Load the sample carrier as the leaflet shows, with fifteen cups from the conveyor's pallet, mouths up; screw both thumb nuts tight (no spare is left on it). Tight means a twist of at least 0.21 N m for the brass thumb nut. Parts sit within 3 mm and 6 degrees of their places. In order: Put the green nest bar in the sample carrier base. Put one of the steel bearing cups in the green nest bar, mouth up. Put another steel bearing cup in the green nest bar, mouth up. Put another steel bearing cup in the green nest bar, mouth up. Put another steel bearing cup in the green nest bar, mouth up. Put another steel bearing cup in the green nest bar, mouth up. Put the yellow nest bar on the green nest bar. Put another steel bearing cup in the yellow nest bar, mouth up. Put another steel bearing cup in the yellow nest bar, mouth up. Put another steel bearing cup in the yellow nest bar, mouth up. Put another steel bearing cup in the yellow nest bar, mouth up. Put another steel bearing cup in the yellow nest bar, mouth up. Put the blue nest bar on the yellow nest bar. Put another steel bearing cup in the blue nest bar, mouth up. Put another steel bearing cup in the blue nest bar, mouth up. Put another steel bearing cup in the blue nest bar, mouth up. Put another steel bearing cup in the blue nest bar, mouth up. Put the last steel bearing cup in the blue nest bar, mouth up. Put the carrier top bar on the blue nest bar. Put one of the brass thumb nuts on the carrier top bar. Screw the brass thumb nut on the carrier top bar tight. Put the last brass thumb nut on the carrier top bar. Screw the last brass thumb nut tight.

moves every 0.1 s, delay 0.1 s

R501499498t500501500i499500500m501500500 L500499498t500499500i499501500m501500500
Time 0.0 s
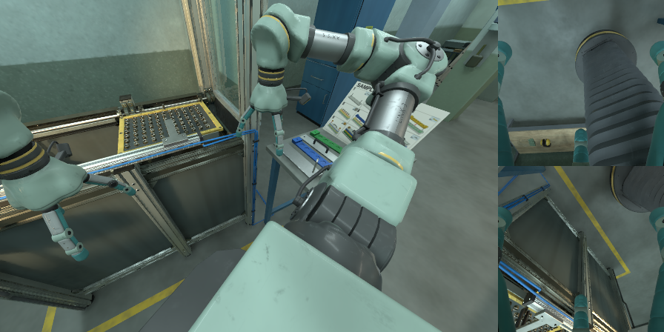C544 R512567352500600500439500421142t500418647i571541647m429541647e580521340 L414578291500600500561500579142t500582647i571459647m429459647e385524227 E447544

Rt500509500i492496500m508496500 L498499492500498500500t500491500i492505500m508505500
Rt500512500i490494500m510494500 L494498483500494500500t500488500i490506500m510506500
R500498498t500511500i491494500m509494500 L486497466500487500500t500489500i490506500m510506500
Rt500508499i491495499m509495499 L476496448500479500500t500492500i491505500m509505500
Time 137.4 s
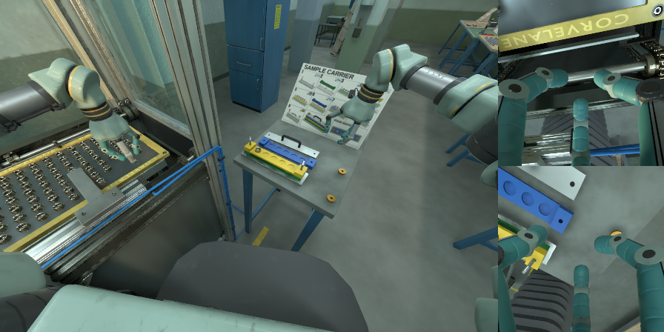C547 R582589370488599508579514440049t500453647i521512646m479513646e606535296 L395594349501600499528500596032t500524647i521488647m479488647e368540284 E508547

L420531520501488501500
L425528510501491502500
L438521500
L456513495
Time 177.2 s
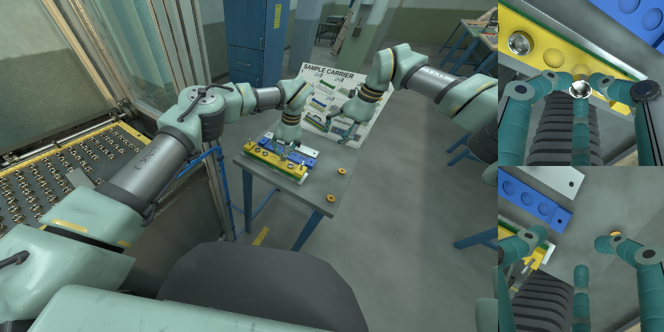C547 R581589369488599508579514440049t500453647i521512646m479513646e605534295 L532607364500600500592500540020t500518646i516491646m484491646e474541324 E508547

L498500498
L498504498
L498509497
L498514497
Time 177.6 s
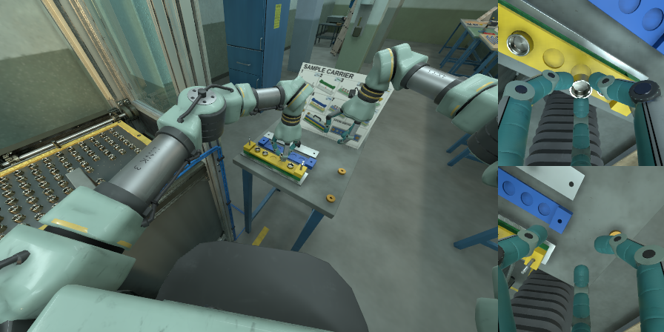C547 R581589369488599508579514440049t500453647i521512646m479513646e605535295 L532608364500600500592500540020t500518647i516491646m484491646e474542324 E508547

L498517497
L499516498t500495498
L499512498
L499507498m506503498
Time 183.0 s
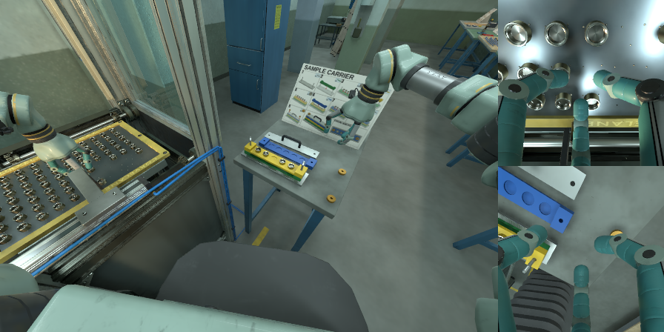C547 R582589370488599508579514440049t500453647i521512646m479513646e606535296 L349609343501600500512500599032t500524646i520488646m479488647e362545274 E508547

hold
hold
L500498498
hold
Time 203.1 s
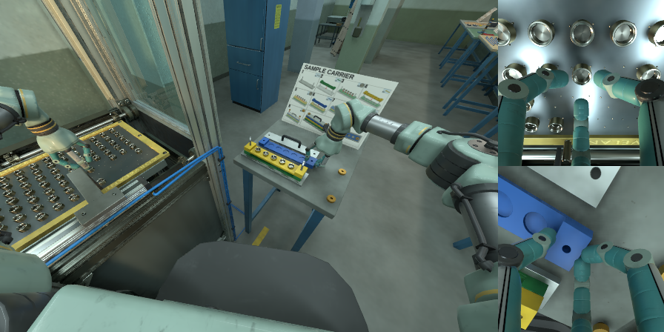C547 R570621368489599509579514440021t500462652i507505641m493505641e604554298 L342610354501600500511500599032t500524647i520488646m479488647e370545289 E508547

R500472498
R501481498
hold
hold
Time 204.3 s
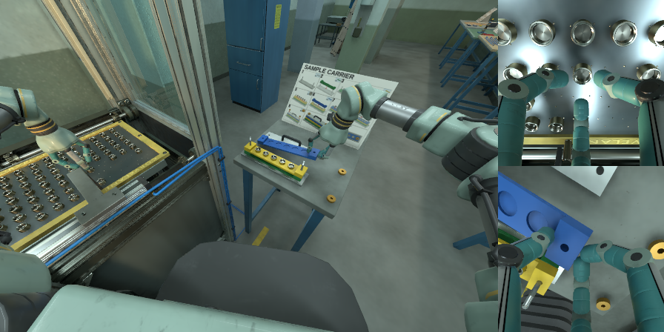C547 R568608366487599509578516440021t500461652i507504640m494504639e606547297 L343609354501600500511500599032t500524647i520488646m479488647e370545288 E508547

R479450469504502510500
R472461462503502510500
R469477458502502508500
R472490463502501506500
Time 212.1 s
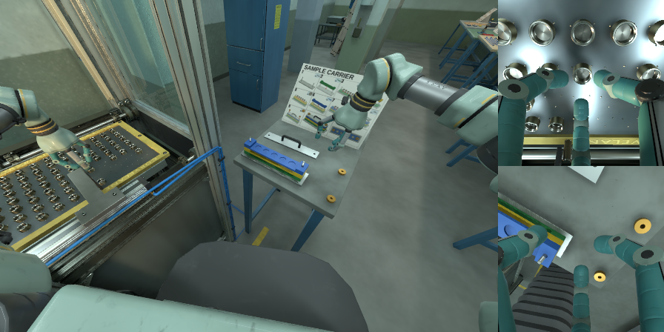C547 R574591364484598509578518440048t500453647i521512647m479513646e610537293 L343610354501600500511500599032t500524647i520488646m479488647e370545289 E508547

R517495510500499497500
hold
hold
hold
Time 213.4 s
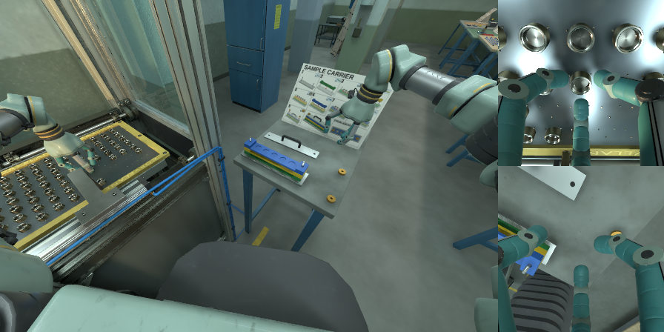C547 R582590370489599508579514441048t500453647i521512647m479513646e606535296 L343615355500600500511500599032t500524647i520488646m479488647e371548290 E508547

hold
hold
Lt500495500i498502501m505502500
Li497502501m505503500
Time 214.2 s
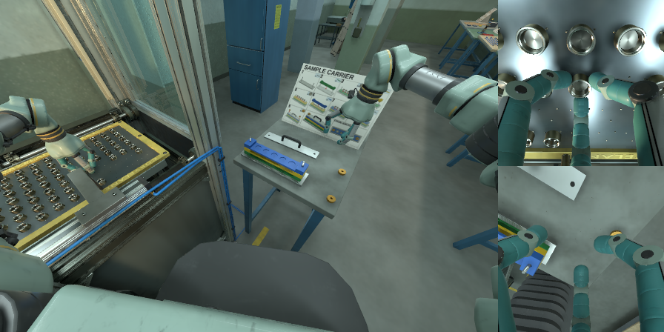C547 R582590370489599508579514441048t500453647i521512647m479513646e606535296 L343616355500600500511500599022t500518647i517490647m484491648e371548290 E508547

hold
Lt500496498
L502497499
L502493499
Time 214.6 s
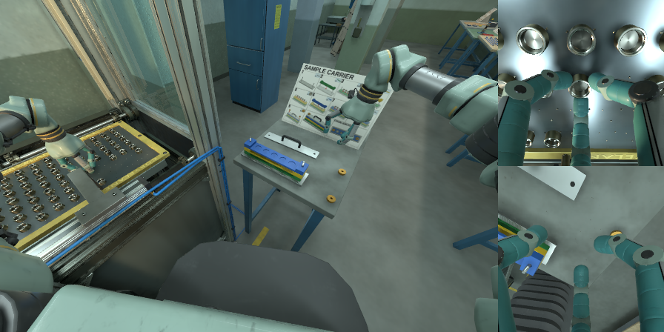C547 R582589370489599508579514441048t500453647i521512647m479513646e606535296 L343616355500600500511500599020t500518646i517491646m484491647e371548290 E508547

L502489498i495503498
L501484498m505504497
L501480498t500496498
L501480498
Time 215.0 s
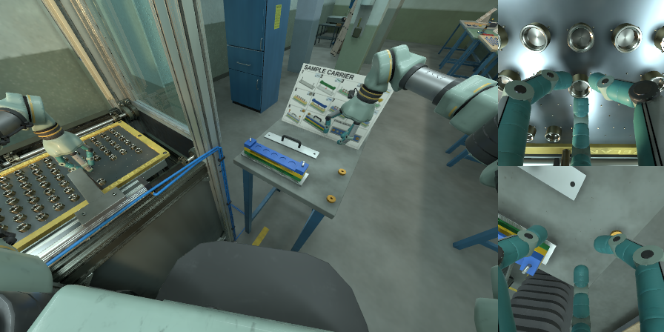C547 R582590370489599508579514441048t500453647i521512647m479513646e606535296 L343613355500600500511500599020t500518646i517491646m484491646e371547290 E508547

L501482498
L502487498m506503497
hold
hold
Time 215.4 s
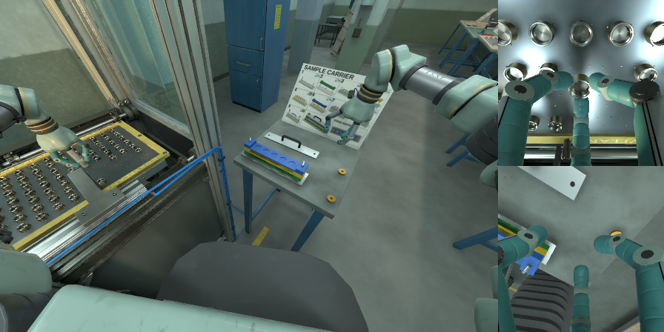C547 R582589370489599508579514441048t500453647i521512647m479513646e606535296 L343608355500600500511500599020t500518646i517491646m484491646e371545289 E508547

L501498498
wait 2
L509497506t500495498i494503497
L519495515500501500500
L536491528500502500500
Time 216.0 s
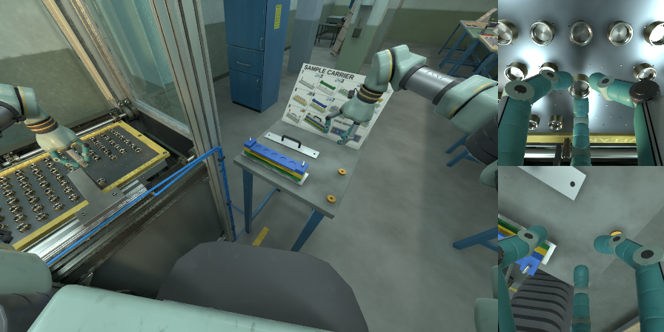C547 R582589370489599508579514441048t500453647i521512647m479513646e606535296 L343608355500600500511500599020t500518646i517491646m485491646e371545290 E508547

L551488534500503500500
L561485525500506500500
L566481510500509500500
L566478492501513500500
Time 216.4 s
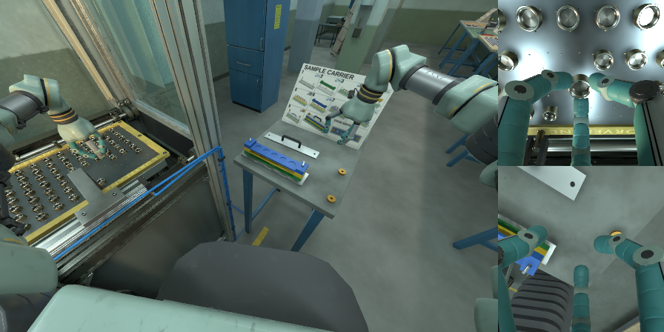C547 R582590370489599508579514441048t500453647i521512647m479513646e606535296 L357606365500600500514500599020t500518646i516491646m484491646e376543296 E508547

L567476476501515500500
L568475466500517500500
L571474461500518500500
L573474459499520499500
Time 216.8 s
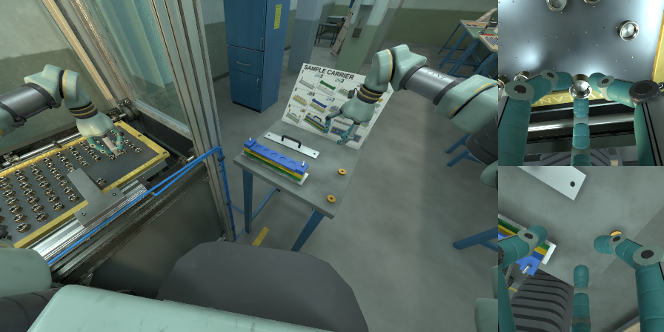C547 R582589369489599508579514441048t500453647i521512647m479513646e606535296 L378599360499600501530500596020t500518646i516491646m484491646e371540289 E508547

L575474457499521499500
L575476456499522499500
L576479455499523500500
L577484455500525500500
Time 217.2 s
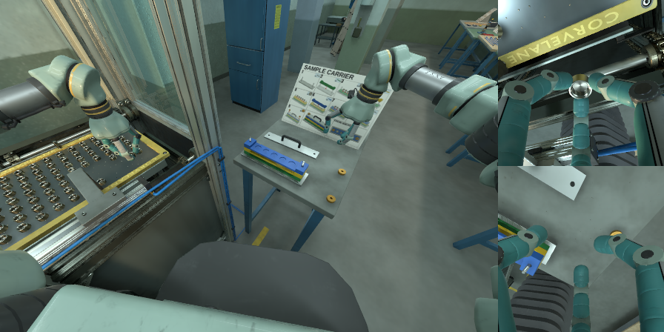C547 R582590370489599508579514441048t500453647i521512647m479513646e606535296 L401591348499600501550500586020t500518646i516491646m484491646e368537285 E508547

L578489455499527500500
L578494455499528499500
L578496455499529499500
L579498455499530499500
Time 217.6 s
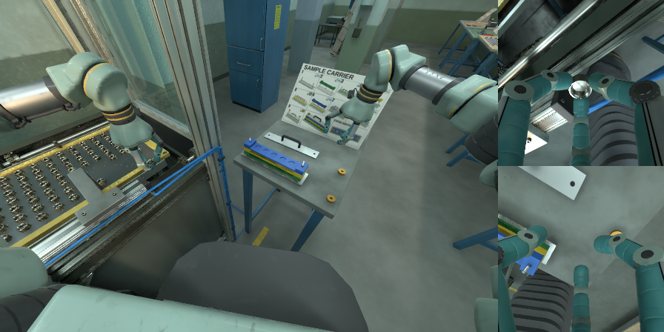C547 R582589370489599508579514441048t500453647i521512647m479513646e606535296 L426587334499600501573500569020t500518646i516491646m484491646e372535289 E508547

L580498457499530499500
L581499463499531499500e554488550
L584500475499532499500
L585502492499532499500
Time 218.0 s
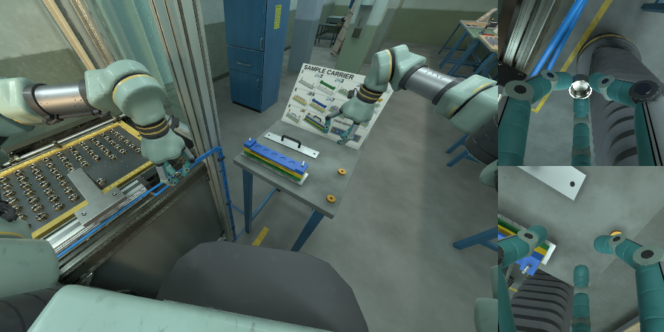C547 R582590370489599508579514441048t500453647i521512647m479513646e605535296 L451587321499600501591500541020t500518646i516491646m484491646e384531302 E508547

L585504511499532499500
L582505526499531499500
L580506536499531499500i495504498m506504498
L576506542500530499500
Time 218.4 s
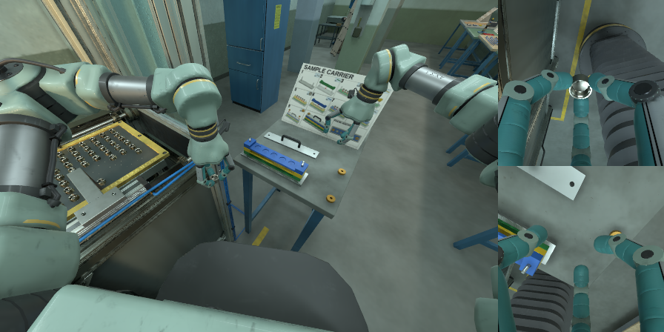C547 R581589370489599508579514441048t500453647i521512647m479513646e605535296 L478588322500600500600500506020t500518646i516491646m484491646e408528318 E508547

L573507548500530499500
L567507554501529499500
L561507561501529499500
L551507566501527499500
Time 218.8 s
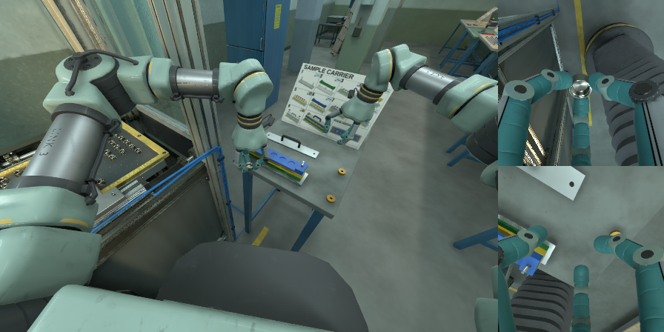C547 R581589369489599508579514441048t500453647i521512647m479513646e605535296 L502590336500600499596500473020t500518646i517491646m484491647e433527325 E508547

L539507569501525499500
L526507570501521499500
L503507570502516499500
L481508569502510499500
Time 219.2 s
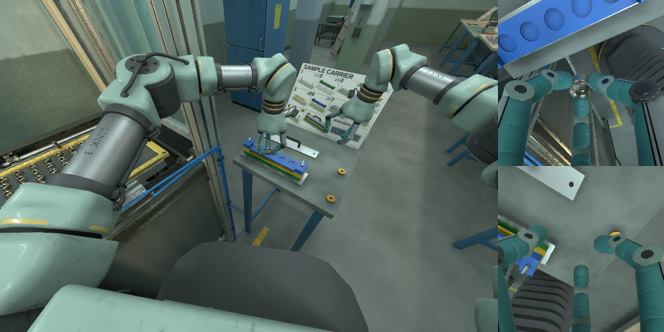C547 R581590369489599508579514441048t500453647i521512647m479513646e605535295 L517593358500600499585500447020t500518646i517491646m484491647e454529326 E508547

L470513558
L471518542
L479519524
L488515511
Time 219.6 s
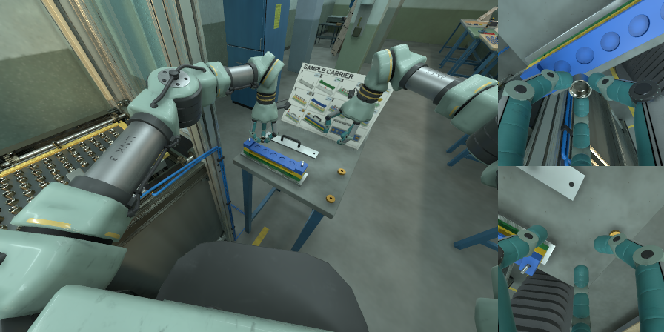C547 R581589369489599508579514441048t500453647i521512647m479513646e605535295 L511597378500600499580499440020t500518646i517491646m484491647e462535326 E508547

L494509503
hold
hold
hold
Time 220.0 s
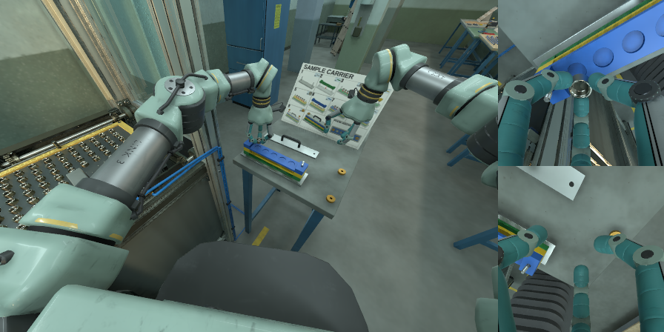C547 R581589369489599508579514441048t500453647i521512647m479513646e605535295 L509602381500600500580500440020t500518646i517491646m484491647e463538326 E508547

hold
hold
L497499497
L496500497
L495500497
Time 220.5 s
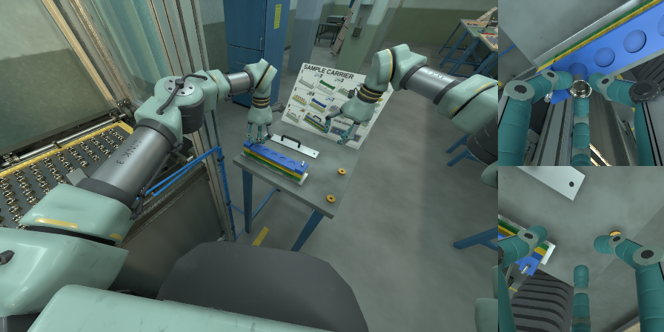C547 R581589369489599508579514441048t500453647i521512647m479513646e605535295 L509602381500600500580500440020t500518646i517491646m484491647e463538326 E508547

hold
hold
hold
L498503499
L498508499
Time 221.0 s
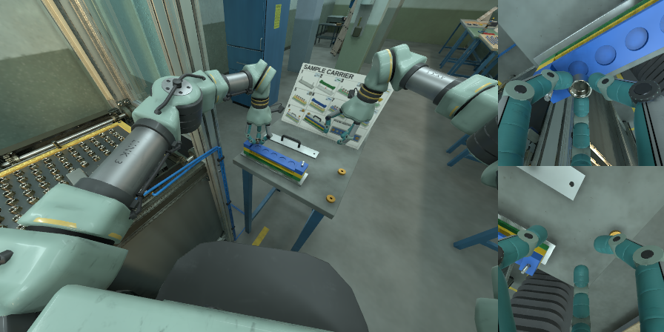C547 R581589369489599508579514441048t500453647i521512647m479513646e605535295 L508602381500600500580500440020t500518646i517491646m484491647e462538326 E508547

L498515500m507504497
L498518500
L498517499
L499514498
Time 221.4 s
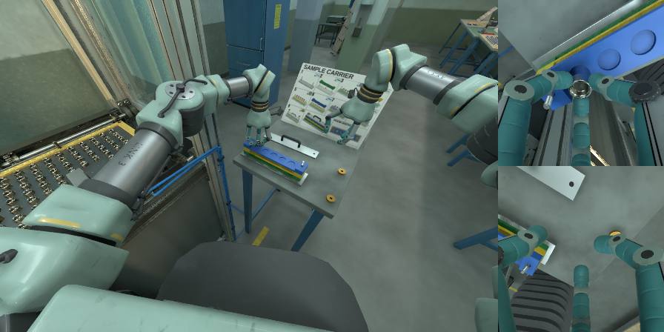C547 R581589369489599508579514441048t500453647i521512647m479513646e605535295 L508606382500600500580500440020t500518646i517491646m485491647e462541327 E508547

hold
hold
hold
L498500498t500496498i496502498m505503497
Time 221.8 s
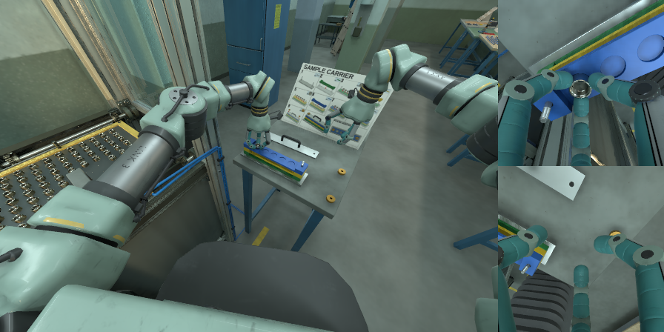C547 R581589369489599508579514441048t500453647i521512647m479513646e605535295 L508610382500600500580500440020t500518646i517491646m485491647e463543327 E508547

Lt500499499i498501499m502501499
Lt500501500i501500500m499500500
Lt500502500i502499500m498499500
Lt500503500i503498500m497498500
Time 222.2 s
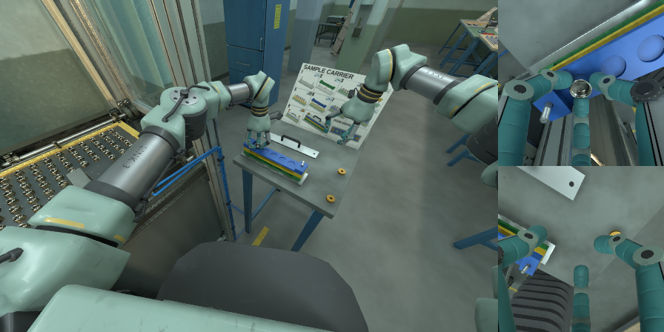C547 R581589369489599508579514441048t500453647i521512647m479513646e605535296 L508610382500600500580500440022t500519646i517491646m484491646e463543327 E508547

Lt500504500i504498500m496497500
Li504498500
L498499497t500503500i504498501m496498501
L498497497i503498501m497498501
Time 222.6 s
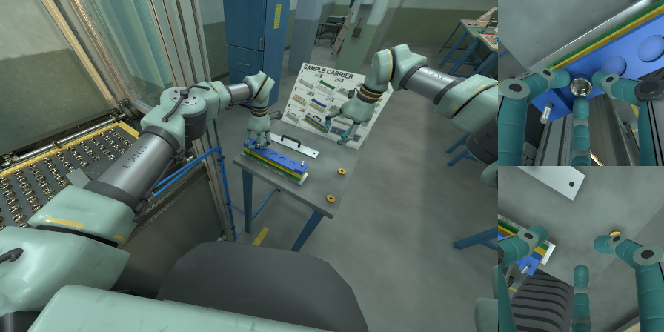C547 R581589369489599508579514441048t500453647i521512647m479513646e605535295 L508610382500600500580500440028t500522646i520489646m481489646e463543327 E508547

L498489497t500502500
L500478495t500500501m498499501
L508463485500497500500i499500500
L518454471500493500500
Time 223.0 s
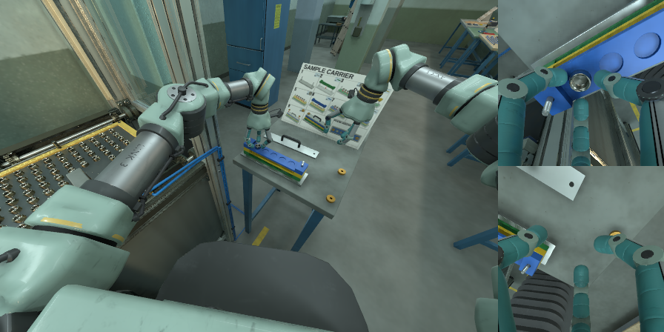C547 R581590369489599508579514441048t500453647i521512647m479513646e605535295 L508606381500600500580500440033t500524647i523488647m479488647e462541327 E508547

L524459454500488500500i498500500
L525471440500484500500m501500500
L511483433500480500500e472486501
L493488431500479500500e460492502
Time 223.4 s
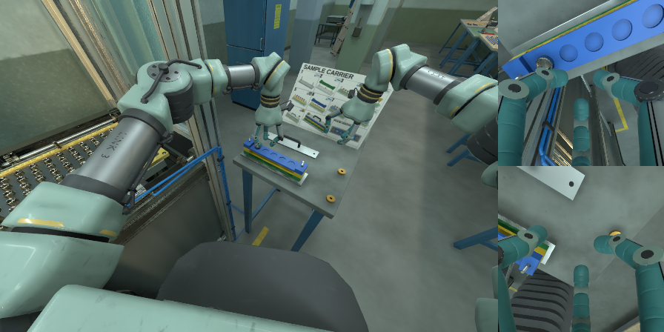C547 R581589369489599508579514441048t500453647i521512647m479513646e605535295 L516595367500600501587500451032t500523647i521488647m479488647e459531326 E508547

L473490432499477500500
L458490431499476500500
L446490431499475500500
R499498498 L436490435499474500500
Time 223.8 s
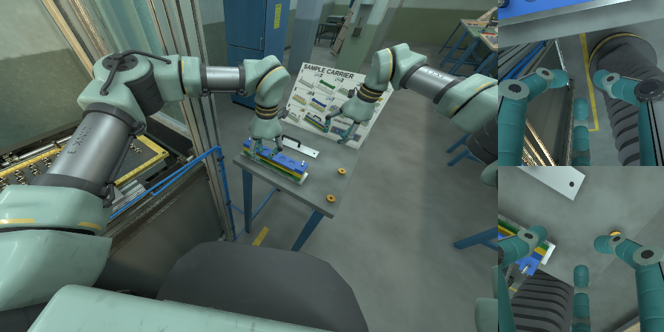C547 R581589369489599508579514441048t500453647i521512647m479513646e605535295 L508591345500600501597500475031t500523647i521488647m479488647e443528326 E508547

L429491440499473500500
L424492446499473500500
L421492452499473500500
L418493459499473500500
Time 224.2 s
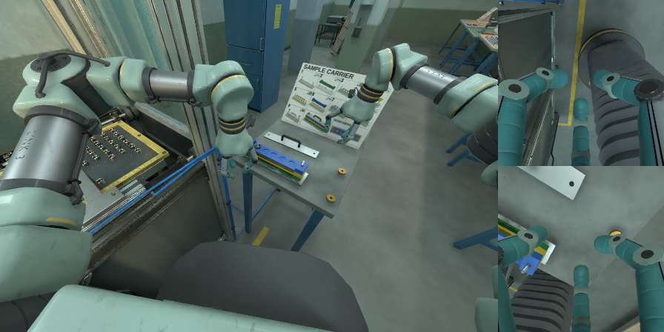C547 R581589369489599508579514441048t500453647i521512647m479513646e605535296 L486589327500600501600500504031t500523647i521488647m479488647e419527322 E508547

L416493470499473500500
L413495487499472501500
L413497506499472501500
L415498523499472501500
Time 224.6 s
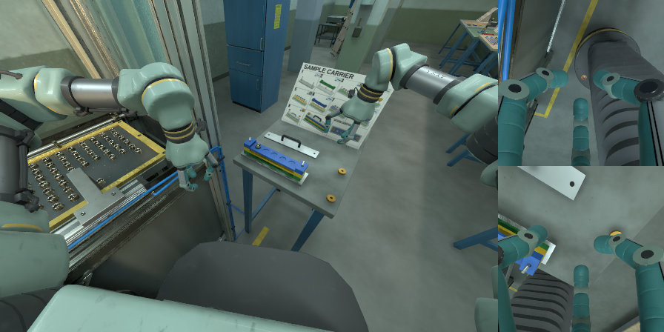C547 R581589370489599508579514441048t500453647i521512647m479513646e605535296 L460587319501600501594499534031t500523647i521488647m479488647e393529310 E508547

L418499534499473500500
L419500540499474501500
L419501543500474501500
L419502543500475501500
